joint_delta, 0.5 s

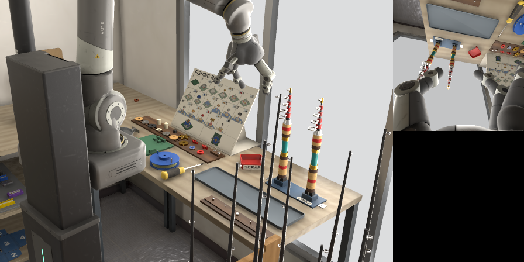R joints -8 -4 -35 117 -155 -54 69, 515 -187 415, 39 -1 -92, -4 100 -2, 70, tips 0 -47 175, 30 125 157, 0 46 177, -30 122 159. Torso joints 796. Base. Camera -612 -1038 856, 66 64 -39, 70 -71 1

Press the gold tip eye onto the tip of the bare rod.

R505467504528494502503500t500500500i500500500m500499500r500503497 B500500500
